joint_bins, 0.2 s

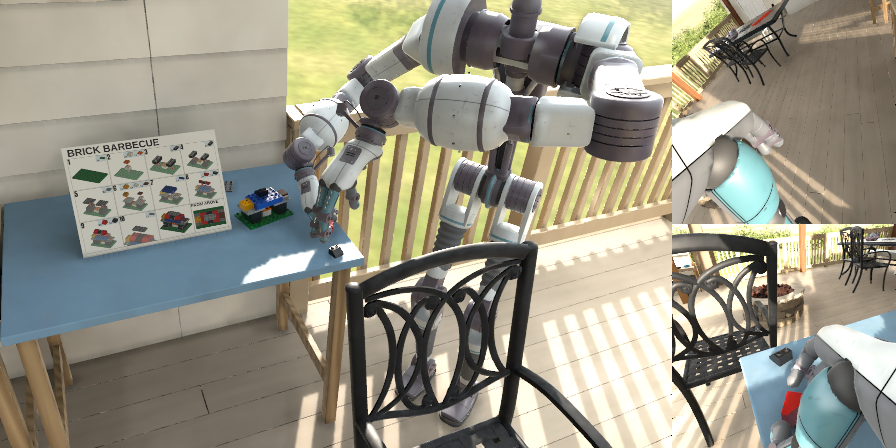R joints -32 43 18 114 96 -51 -27, 304 -360 800, -16 57 -81, 95 32 4, 28, tips 24 24 134, 25 92 135, 9 54 93. L joints 107 18 -99 102 -123 80 -90, 682 -127 1126, 0 0 -100, -100 0 0, 119, tips 21 14 152, 30 -130 154, 6 -130 154. Torso joints 551. Base. Camera 1585 393 1803, -72 -42 -56, -54 84 7

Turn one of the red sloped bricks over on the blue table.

130 127 125 125 128 129 125 61 128 128 128 128 128 128 128 128 128 128 128 128 128 128 128 128 255 128 128 128 128 128 128 128 128 128 128 128 128 128
